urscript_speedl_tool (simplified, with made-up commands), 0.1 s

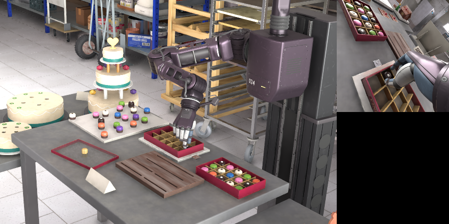R 86 791 1706, 0 100 0, -36 0 -93, 17, tips 12 19 104, 13 59 106, 5 37 61, -8 34 54, -18 33 49. Base. Camera 828, 1 37 93, 100 -3 0

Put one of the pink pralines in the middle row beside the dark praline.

speedl(in_tool([0.000, 0.000, -0.020, 0.00, 0.00, 0.00]), a=5)
rq_move(199)
set_thumb([0.001, -0.015, 0.000])
set_index([0.001, 0.017, 0.000])
set_middle([0.000, 0.000, 0.000])
set_ring([0.000, 0.000, 0.000])
set_little([0.000, 0.000, 0.000])
set_base([0.000, 0.000, 0.00])
